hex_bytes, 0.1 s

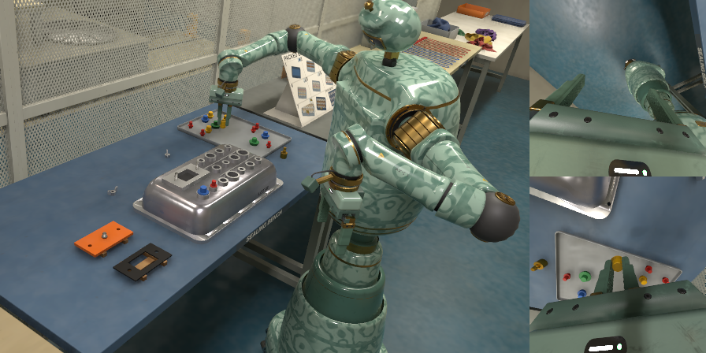R -37 729 1677, 1 100 0, -100 1 -1, 16. L 239 628 928, 0 100 0, -22 0 98, 110. Base. Camera 839, 7 48 87, 99 -15 0

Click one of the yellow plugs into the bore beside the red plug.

91E7EF779800800800FEE800800800800800800000800800800
